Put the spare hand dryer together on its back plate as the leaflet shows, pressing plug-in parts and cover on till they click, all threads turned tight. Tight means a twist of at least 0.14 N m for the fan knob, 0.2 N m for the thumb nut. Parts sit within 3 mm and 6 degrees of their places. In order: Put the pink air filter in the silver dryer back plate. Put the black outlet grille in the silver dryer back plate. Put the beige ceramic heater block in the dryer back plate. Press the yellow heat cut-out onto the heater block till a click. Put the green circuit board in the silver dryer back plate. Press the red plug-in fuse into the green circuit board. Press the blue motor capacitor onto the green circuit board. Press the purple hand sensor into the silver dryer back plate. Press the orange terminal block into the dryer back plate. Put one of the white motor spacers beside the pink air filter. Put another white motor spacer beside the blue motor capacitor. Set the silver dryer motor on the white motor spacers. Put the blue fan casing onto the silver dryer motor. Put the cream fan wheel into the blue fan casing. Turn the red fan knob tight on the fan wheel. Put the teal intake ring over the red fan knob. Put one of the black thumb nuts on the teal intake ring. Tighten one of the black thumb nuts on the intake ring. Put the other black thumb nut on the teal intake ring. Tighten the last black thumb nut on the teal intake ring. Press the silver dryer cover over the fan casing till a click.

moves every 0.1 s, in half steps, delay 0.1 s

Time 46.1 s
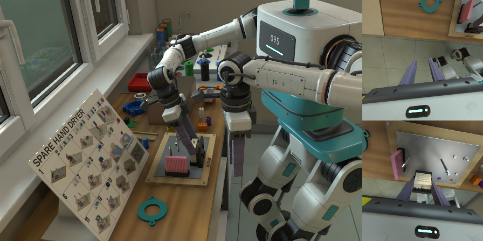C529 R497672508534594494519500598061e493611585 L522642438500600499496501600040e585577397

hold
hold
R500494500
R500484500
R500468500
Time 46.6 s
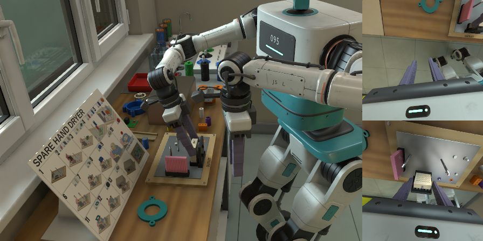C529 R497672508534594494518500598066e493611585 L522642438500600499496501600040e585577397

R500450500
R496442509501506503500
R489446526505516504500
R479462552508532506482
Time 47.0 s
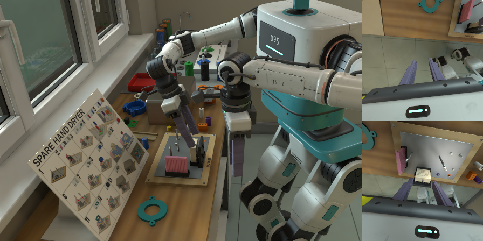C529 R497661509532594493522500598066e491605588 L522642438500600499496501600040e585577397

R468478578509550508500
R461488594513562510500
R459492600515566511500
R458494602515566511500
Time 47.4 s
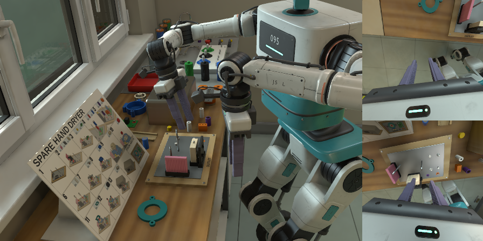C529 R489656527522597490558495581048e494602608 L522642438500600499496501600040e585577397

R457494603515566511500
R457492603515566511500
R457492603516566514500
R461496599515562511500
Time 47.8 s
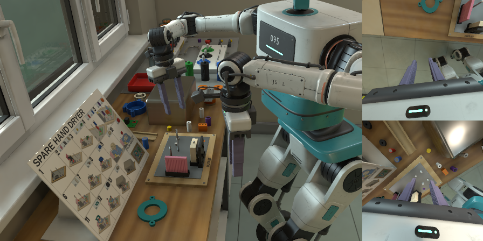C529 R480654550509599493591495541048e501599626 L522642438500600500496500600040e585577397

R466504588513556510500
R475520563510540507500
R487538534505522504500
R495550515504508502500
